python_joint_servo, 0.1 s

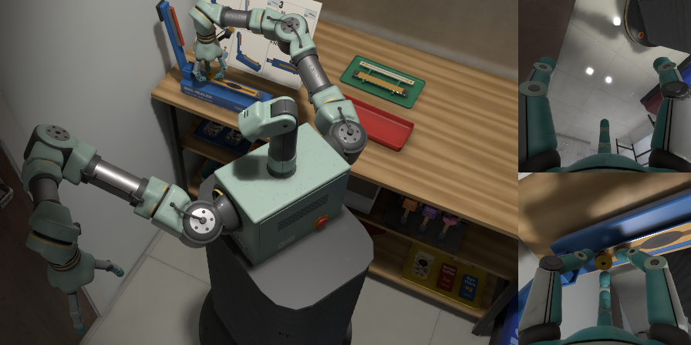R joints 103 18 -109 59 -103 101 26, 629 -157 879, 0 0 -100, -94 33 0, 38, tips 0 -27 146, 24 14 146, -23 14 147. L joints 116 31 45 124 10 125 58, 47 504 1051, 0 0 -100, 0 -100 0, 142, tips 0 82 147, 71 -41 147, -71 -41 147. Torso joints 243. Camera -587 496 2187, 49 -34 -80, -57 -82 1
right.servo_j([1.800, 0.321, -1.910, 1.038, -1.793, 1.757, 0.460])
right.gripper.move(0.038)
right.move_thumb(0.000, -0.027, 0.146)
right.move_index(0.024, 0.014, 0.146)
right.move_middle(-0.023, 0.014, 0.147)
left.servo_j([2.028, 0.542, 0.780, 2.172, 0.169, 2.185, 1.013])
left.gripper.move(0.142)
left.move_thumb(0.000, 0.082, 0.147)
left.move_index(0.071, -0.041, 0.147)
left.move_middle(-0.071, -0.041, 0.147)
torso.move(0.243)

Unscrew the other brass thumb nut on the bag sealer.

right.servo_j([1.775, 0.326, -1.848, 1.031, -1.862, 1.804, 1.010])
right.gripper.move(0.039)
right.move_thumb(0.000, -0.028, 0.146)
right.move_middle(-0.022, 0.013, 0.147)
left.servo_j([2.030, 0.541, 0.778, 2.171, 0.168, 2.186, 1.014])
